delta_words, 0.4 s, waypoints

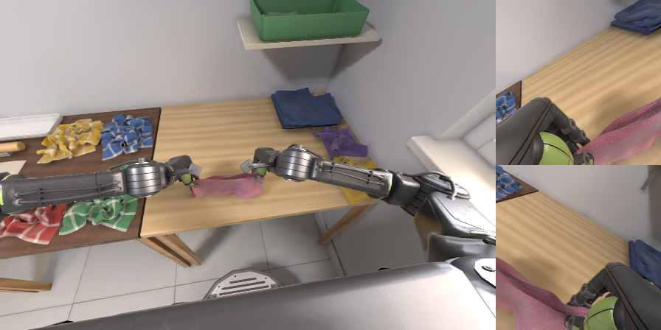R 29 528 349, -21 98 0, -19 -4 98, 2, tips 16 34 125, 23 51 126, 6 51 125, -13 47 122, -27 49 109. L -171 530 324, 21 98 4, 8 2 -100, 4, tips 17 -30 125, 22 -50 126, 2 -49 126, -12 -47 122, -28 -49 109. Base. Head -8 54. Camera 1431, 0 81 59, 100 0 0

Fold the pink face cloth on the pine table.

R right 7 down 3 near 29 tipnear 1 close 2t503533485i496480491m500490495r500500500l500500500 L right 6 down 3 near 29 tipnear 1 close 4t502466486i497519491m503510495l500500500 B500500500
